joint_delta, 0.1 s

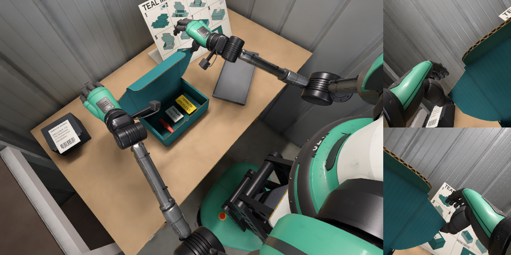R joints 22 23 -23 103 -15 -42 43, 637 -180 1002, 67 -1 -74, 74 -2 67, 60, tips 13 10 124, 21 84 125, 4 85 125, -12 85 122, -27 87 109. L joints 23 18 -16 98 1 -35 21, 654 180 1001, 66 -7 -75, -74 7 -66, 59, tips 12 -10 124, 21 -84 125, 4 -84 125, -12 -85 122, -27 -87 109. Torso joints 316. Base. Camera 213 249 1504, 29 -32 -90, -75 -66 -1

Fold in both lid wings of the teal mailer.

R475504499529499496501501t502499500i500501500m500501500r500500500l500500500 L474506497532503490500501t504501500i500500500m500500500r500499500
